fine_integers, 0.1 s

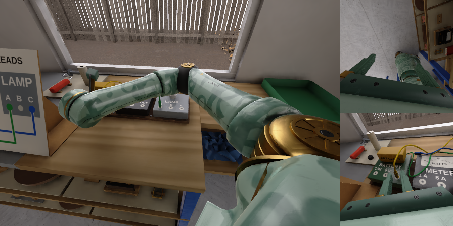R 682 -235 74, 73 -50 -47, -56 -83 -1, 23. L 489 309 185, -7 0 -100, 0 -100 0, 110. Base. Head -52 41. Camera 223 -66 366, 47 -59 -65, -79 -62 0
68190,-23459,7368,23501,-7320,14205,2256,48943,30925,18451,31356,13,-1021,11000,0,0,0,-9034,7134

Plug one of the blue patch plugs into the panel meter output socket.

67200,-22757,9395,23493,-7325,14191,2256,48947,30925,18431,31355,14,-1021,11000,1,2,4,-9031,7134
